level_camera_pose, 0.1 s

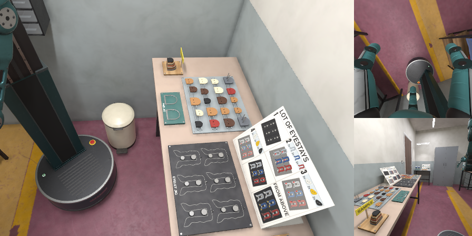R -612 721 193, -6 98 -20, -68 10 72, 148, tips 0 -84 153, 73 42 153, -73 42 153. Base. Camera 979, 8 80 60, 100 -10 0
R347680298494598480432510572148t500500500i500500500m500500500 B500500500

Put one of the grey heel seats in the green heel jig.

B556503569
